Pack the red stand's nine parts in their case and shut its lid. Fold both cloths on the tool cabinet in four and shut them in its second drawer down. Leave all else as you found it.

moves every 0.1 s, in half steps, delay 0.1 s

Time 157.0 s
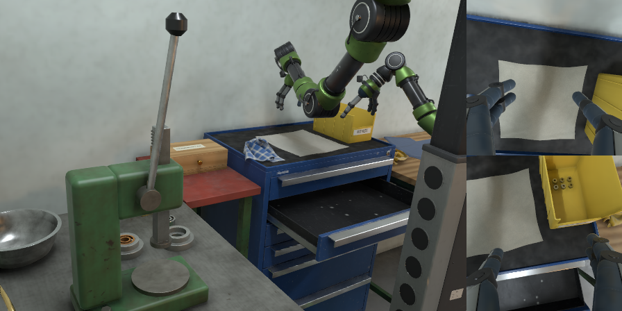C519 R632595677485590540588494546126t500425646i512574647m488574647e696597607 L568597709495599513584497555089t500554645i512447647m488447647e581575615

R494502495499500499500t500504500i500496500m500496500 L501502499t500495500i500504500m500503500
R487504491496498499500t500512500i500488500m500488500 L501508499499500499500t500487500i500511500m500511500
R475510485491496497500 L500514500i500511500
R467514483487496496500t500511499i500489499m500489499 L499520501496500499500t500488500i500512500m500511500
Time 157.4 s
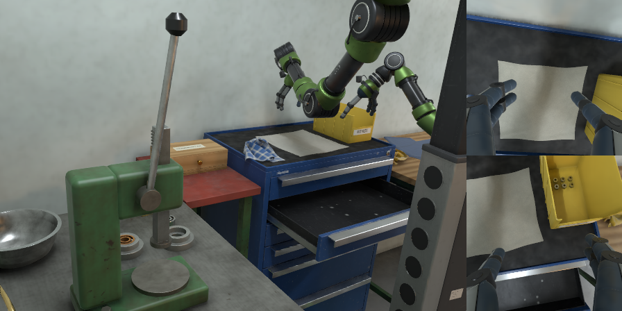C519 R631595676486591539588494546122t500430646i512569647m488569647e695597608 L568598709495599513584497555081t500549645i512451647m488450647e581575615

R460518482486496495500t500511499i500489499m500489499 L497524503t500495500i500512500m500512500
R457520479486496495500t500511500i500489500m500489500 L496526504496500499500t500495500i500505500m500505500
R457520479486494495500t500512500i500488500m500488500 L496526504496498499500t500495500i500505500m500505500
R457518479486494495500t500513500i500487500m500487500 L497526503496498499500t500497500
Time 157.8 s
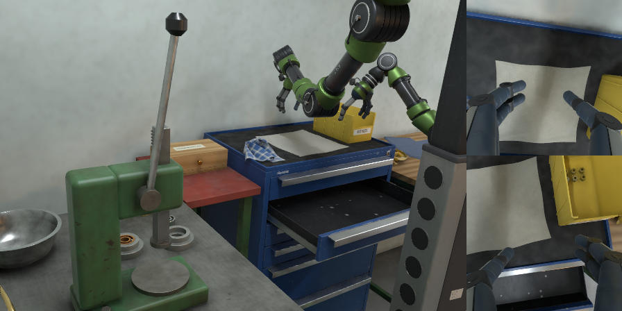C519 R625598674487594532587495549093t500444645i512554646m488554646e692596610 L568602710496599511584498555057t500538645i512464647m488464647e581574616

R458518480484494496500t500512500i500488500m500488500 L499526501496500499500t500491499i500508499m500508499
R458520480484494496500t500512500i500488500m500488500 L500528503496500499500t500498500i500502500m500502500
R460522482484494496500t500503500i500498500m500498500 L499528504496500499500m500501500
R460524482486496495500t500511498i500491499m500491499 L499526504t500503500i500498500
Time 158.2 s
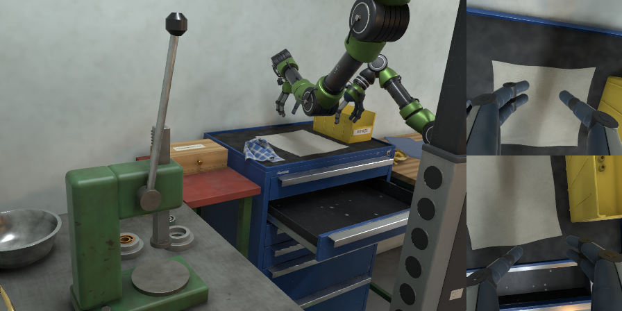C519 R618601671489596524585497552064t500459645i512540647m488540647e688595613 L567606711496600508583498555046t500531645i512469646m488468647e581573617

R461526483486496495500t500505500i500495500m500495500 L499526504496500499500t500502500
R464530483487496493500t500510498i500492499m500492499 L497526503
R465532484487496493500t500500501i500499501m500499501 L497526503496498499500
R467534486490498493500 L497526503496498499500
